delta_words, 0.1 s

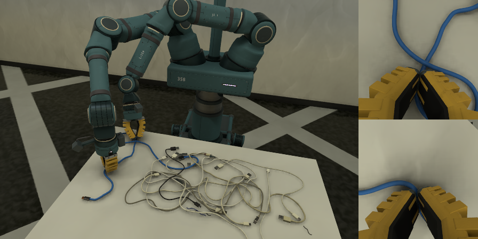R -210 593 646, 0 100 0, -54 0 84, 0. L -148 595 816, 16 86 -48, -95 0 -32, 0. Camera 611, 2 53 85, 100 -3 0

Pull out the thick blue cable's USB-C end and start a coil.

R right 13 down 5 cw 15 L down 1 tipaway 0
